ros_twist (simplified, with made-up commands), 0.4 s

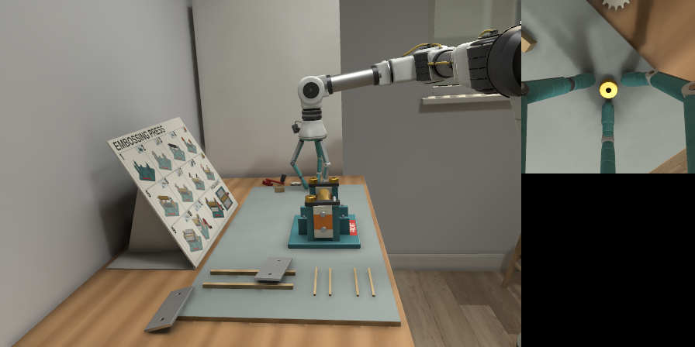R 386 -600 23, 0 0 -100, -100 -6 0, 34, tips 0 -23 199, 20 12 199, -20 11 200. Base. Camera 556 721 379, -1 -97 -23, -100 2 -6

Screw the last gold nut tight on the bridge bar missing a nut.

twist: {linear: {x: 0.000, y: 0.000, z: 0.000}, angular: {x: 0.00, y: 0.00, z: 0.00}}
gripper: {position: 0.025}
thumb: {thumb_x: 0.000, thumb_y: 0.011, thumb_z: 0.000}
index: {index_x: -0.011, index_y: -0.004, index_z: -0.001}
middle: {middle_x: 0.013, middle_y: -0.005, middle_z: 0.000}
cmd_vel: {linear: {x: 0.000, y: 0.000}, angular: {z: 0.000}}
